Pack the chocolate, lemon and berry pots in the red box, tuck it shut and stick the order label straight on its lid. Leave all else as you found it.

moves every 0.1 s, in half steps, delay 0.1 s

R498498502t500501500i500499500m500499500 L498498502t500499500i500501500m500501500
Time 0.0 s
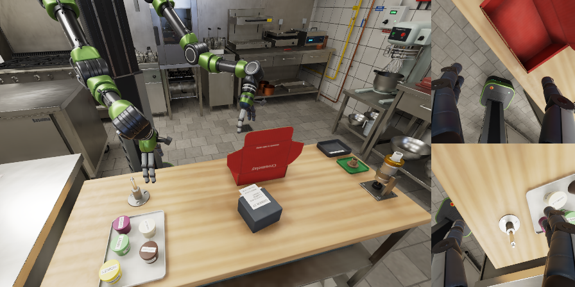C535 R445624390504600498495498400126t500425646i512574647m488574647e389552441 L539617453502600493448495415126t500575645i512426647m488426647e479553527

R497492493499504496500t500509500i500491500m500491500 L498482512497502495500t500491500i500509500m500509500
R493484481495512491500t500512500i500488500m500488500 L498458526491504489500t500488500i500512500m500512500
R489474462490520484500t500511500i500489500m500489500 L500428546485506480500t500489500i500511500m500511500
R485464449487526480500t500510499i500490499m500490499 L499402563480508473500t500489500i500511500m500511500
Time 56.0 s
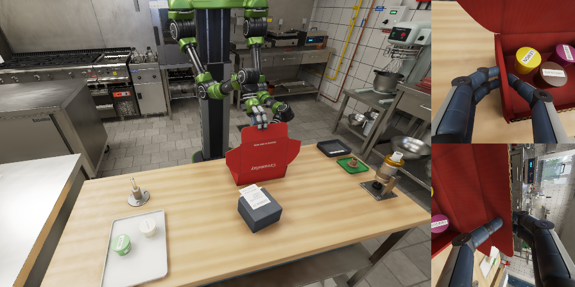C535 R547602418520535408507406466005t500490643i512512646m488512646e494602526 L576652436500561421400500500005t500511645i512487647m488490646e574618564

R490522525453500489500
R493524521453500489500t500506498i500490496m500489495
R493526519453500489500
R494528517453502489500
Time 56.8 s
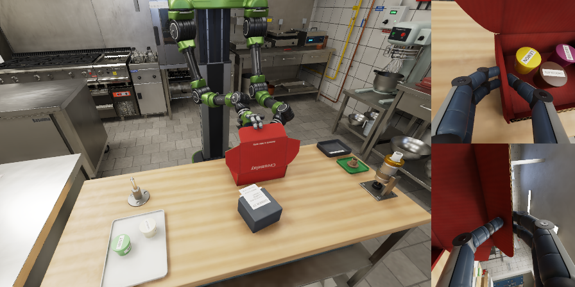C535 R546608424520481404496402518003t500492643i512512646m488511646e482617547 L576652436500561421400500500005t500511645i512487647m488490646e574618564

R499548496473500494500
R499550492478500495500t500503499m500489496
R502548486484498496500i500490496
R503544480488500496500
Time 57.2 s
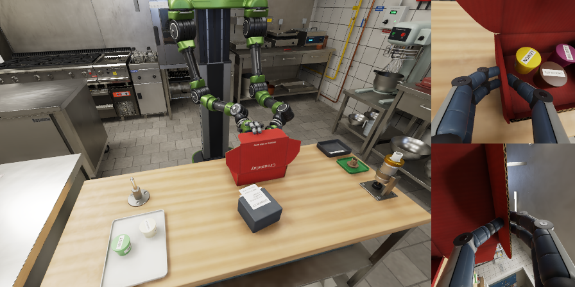C535 R546614424519465408493406534000t500493643i512510645m488509645e481619549 L576652436500561421400500500005t500511645i512487647m488490646e574618564

R504538474490500499500t500504499i500493497
R504534474494500499500t500505498
R500522484502500500500t500506498m500493497
R499506496508500501500
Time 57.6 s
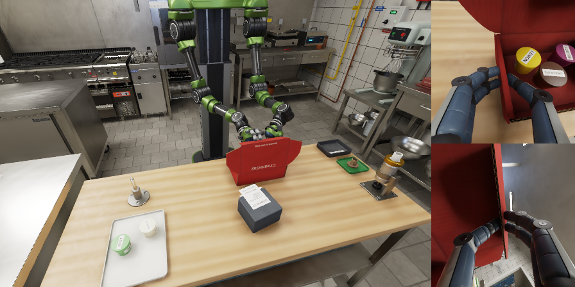C535 R547620420519459411491409540000t500492644i512508645m488508645e482617546 L576652436500561421400500500005t500511645i512487647m488490646e574618564

R494492511514500504500
R493480521520500505500i500494498
R491470523527500506500t500507497i500493498m500492497
R493464519535500507500
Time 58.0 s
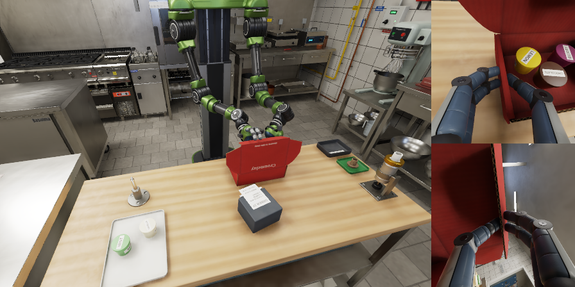C535 R546618421519467408493406532000t500492644i512508645m488508645e482617547 L576652436500561421400500500005t500511645i512487647m488490646e574618564

R496464516537500507500
R497468510533500507500i500493497
R497478506522500505500m500492497
R497488504
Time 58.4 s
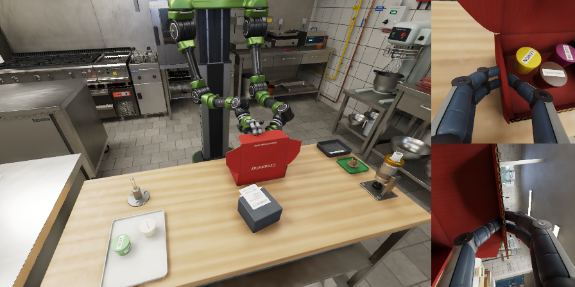C535 R546613423520487403497401513000t500492644i512508645m488508645e482618548 L576652436500561421400500500005t500511645i512487646m488490646e574618564

hold
hold
hold
Rt500504499i500496499m500496499 Lt500494497i500506498m500504498
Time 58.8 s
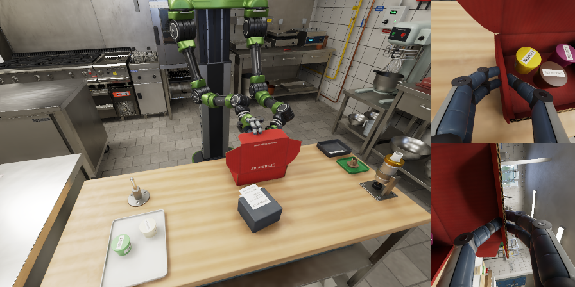C535 R546612423520489403498401510000t500492644i512508645m488508645e482617547 L576652436500561421400500500005t500511645i512487647m488490646e574618564

R497498504t500499500i500499500m500499500 L500496502t500501500i500501500m500501500
R497498506t500498500i500501500m500501500 L500494502t500501500i500498500m500498500
R497498510t500497500i500503500m500503500 Lt500502500i500497500m500497500
R492496525t500497500i500504500m500504500 L498494502t500503500i500496500m500496500
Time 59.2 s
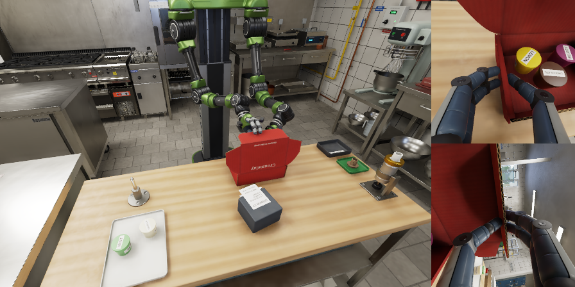C535 R546612424520489403498401510002t500490644i512509646m488509646e482617547 L576651436500562421400500500009t500513646i512486647m488489646e574618564

R488492545502498498500t500492501i500509500m500509500 L497492504t500508499i500492500m500492500
R478490557507498495500t500485501i500517500m500517500 L497476508t500513499i500488500m500487500
R470490556514498490500i500514500m500514500 L499458510500502500500t500511500i500492500
R461494535523498481500t500491500i500508500m500508500 L514440504498510500500i500495500
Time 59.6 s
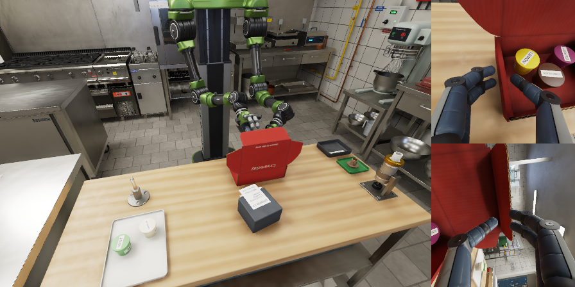C535 R544612431521491403496400508025t500479645i512521646m488521646e479619551 L576649436500561421400500500028t500523645i512477647m488479646e574618565

R458500512530496476500t500496500 L533432493498520500500
R454504496534496473500 L553432479496532501500
R455508490536496473500 L567438469498538502500
R455508490536496473500 L572440464496542501500
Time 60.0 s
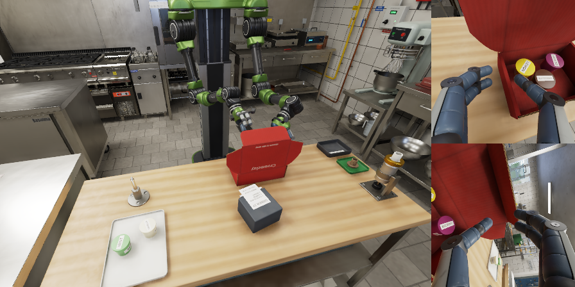C535 R536612433522505403483402491036t500474645i512526646m488526646e475621553 L582639434490560421401500512036t500527646i512474647m488475646e578616560

R455506490536496471500 L568440459496544501500
R453504487536494471500 L560442458496544501500
R454504485536494471500 L553444457496540499500
R454506481536494473500 L540454461498532500500
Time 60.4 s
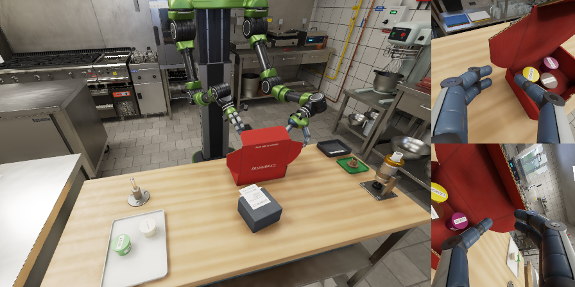C535 R529614431527522406467411470036t500473645i512526646m488526646e473620550 L592629427470558424407500537036t500527646i512474647m488474646e590603544

R456508480538496473500 L527464469498524500500
R457508478538496471500 L514478484500516500500
R457508476536496471500
R460508472536494471500
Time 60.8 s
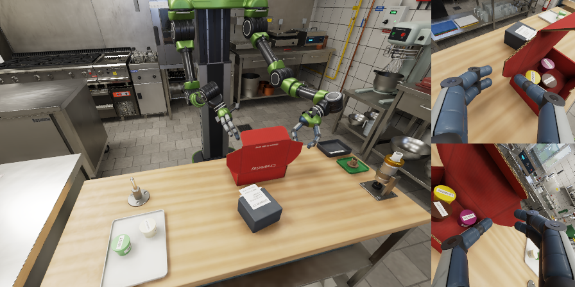C535 R522616427535536413454426451036t500473645i512526646m488526646e470618543 L597624422459557429413500550036t500527646i512474647m488474646e598588532

R460508470536494471500 L498496502
R462508466536494471500
R465510465536496471500
R465510463536496471500
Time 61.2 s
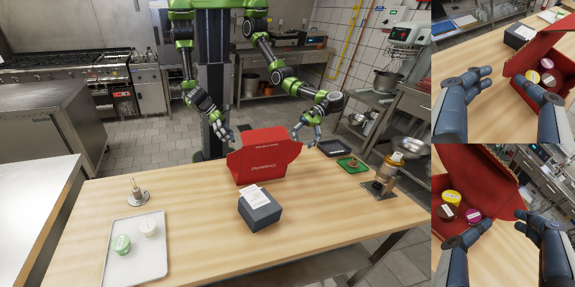C535 R516618422545547424445447435036t500473645i512526646m488526646e467615534 L597623422459557429413500550036t500527646i512474647m488474646e599586531

R465510461536496471500
R466510455536494473500
R469512449536494473500
R472514441536494475500
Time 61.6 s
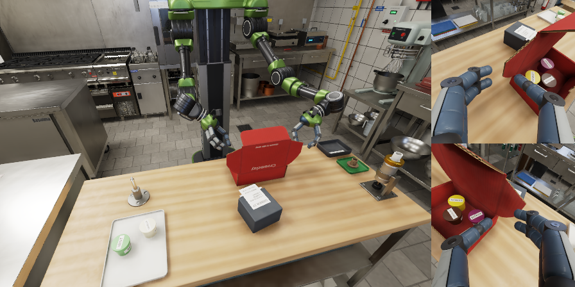C535 R511620415555553436440472425036t500473645i512526646m488526646e463608523 L597623422459557429413500550036t500527646i512474647m488474646e599586531

R478516438536494477500
R486512443531494482500
R492508454524494485500
R495504475
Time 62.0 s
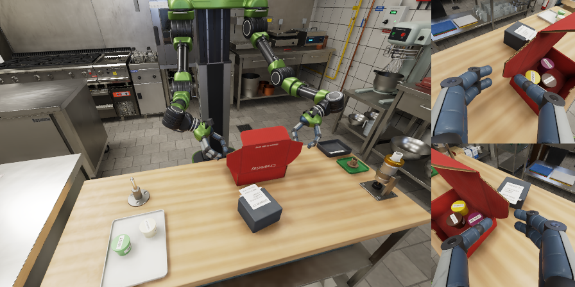C535 R507623405565557449441495420036t500473645i512526646m488526646e460595508 L597624421459558429413500550036t500527646i512474647m488474646e599586531

hold
hold
hold
R500498502
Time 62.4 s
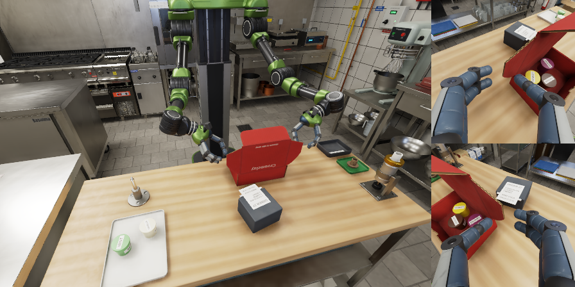C535 R507624403567557452442500419036t500473645i512526646m488526646e459588502 L597623422459557429413500550036t500527646i512474647m488474646e599586531

hold
hold
hold
hold
hold
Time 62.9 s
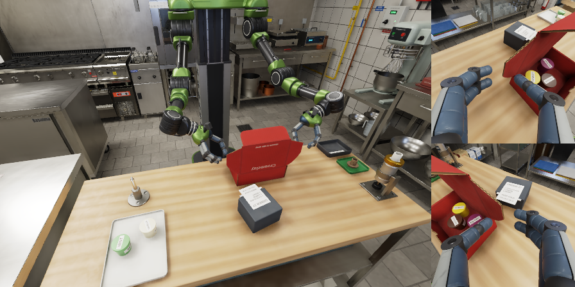C535 R507624402567557452442500419036t500473645i512526646m488526646e459587502 L597623421459557429413500550036t500527646i512474647m488474646e599586531

R501496506 L499498506
hold
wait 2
R510498497 L493496493
R520496491 L486496482
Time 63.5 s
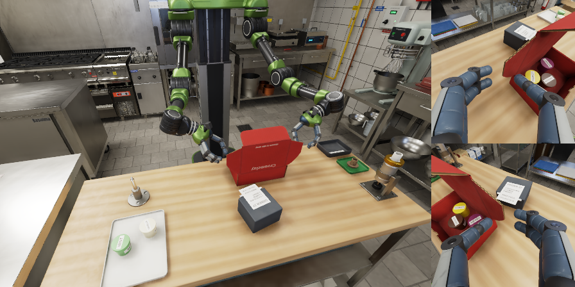C535 R507624403567557452442500419036t500473645i512526646m488526646e459588502 L597624422459557429413500550036t500527646i512474647m488474646e599587531

R530496490 L477496477
R531496492500502500500 L475496478
R532498501 L472496486
R527496506 L471496492
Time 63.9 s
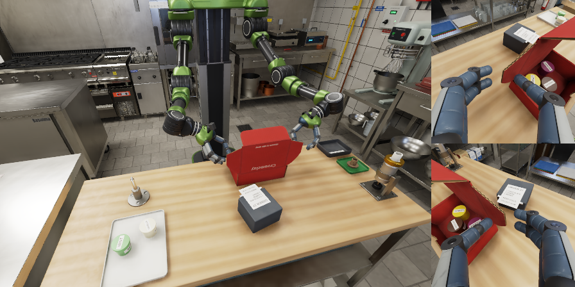C535 R512623401567557452442500419036t500473645i512526646m488526646e461585500 L594623418459558429413500550036t500527646i512474647m488474646e598583528

R519496509 L478496499
L488496502
R503498505
hold
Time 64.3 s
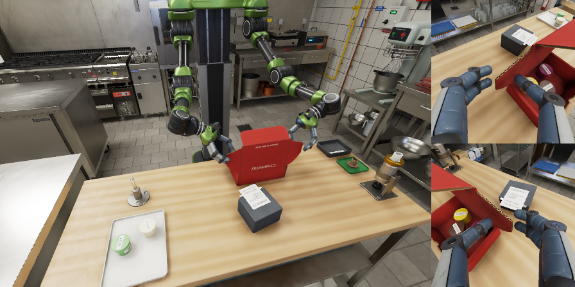C535 R515623401566557452441500419036t500473645i512526646m488526646e463586501 L591623417459558429413500550036t500527646i512474647m488474646e596583528

hold
hold
Rt500504500i500496500m500496500 Lt500495500i500505500m500504500
hold
Rt500504500m500496500 Lt500495500i500505500m500504500
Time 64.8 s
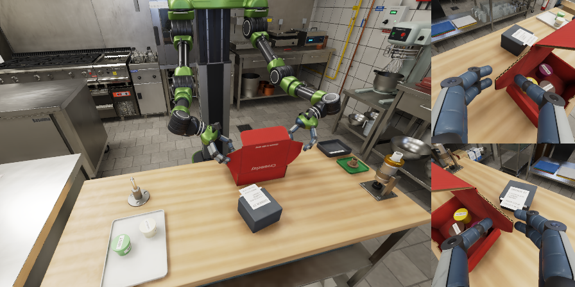C535 R516623401566557452441500419034t500474645i512525646m488525646e463586501 L591623417459557429413500550034t500526646i512475647m488475646e596583528

Rt500504500i500496500m500496500 Lt500495500i500505500m500504500
Rt500504500m500496500 Lt500495500i500505500m500504500
Rt500504500i500496500m500501500 Lt500495500i500505500m500504500
Rt500504500i500496500 Lt500495500i500505500m500504500
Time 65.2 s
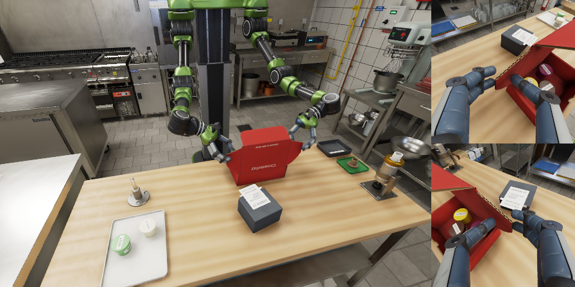C535 R515623401566557452441500419025t500479645i512521646m488521647e463586501 L591623417459558429413500550022t500520646i512481647m488480646e596583528

Rt500504500m500502500 Lt500495500i500505500m500504500
Rt500504500i500496500 Lt500495500i500506500m500501500
Rt500504500 Lt500500499i500506500m500499500
Rt500504500i500496500 Li500506500
